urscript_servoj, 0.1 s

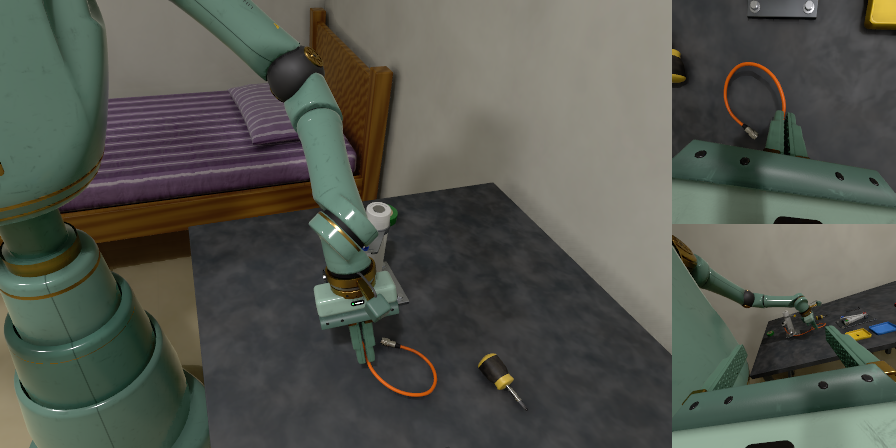R joints -10 48 -18 132 129 -51 124, 269 -87 339, 12 99 -7, 99 -12 -10, 110. L joints 23 47 -39 75 -156 66 -17, 464 430 50, 31 8 -95, -29 -94 -18, 3. Torso joints 495. Camera 801 178 624, -68 38 -62, 45 89 5
servoj([-0.1747, 0.8372, -0.3122, 2.3013, 2.2540, -0.8907, 2.1662]) # right
rq_move(0) # right
servoj([0.4003, 0.8191, -0.6886, 1.3168, -2.7261, 1.1488, -0.3007]) # left
rq_move(247) # left
set_torso([0.495])

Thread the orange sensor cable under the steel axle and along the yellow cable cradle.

servoj([-0.1744, 0.8385, -0.3115, 2.3037, 2.2539, -0.8899, 2.1680]) # right
servoj([0.4696, 0.8895, -0.7358, 1.3219, -2.6754, 1.1962, -0.2660]) # left
rq_move(254) # left
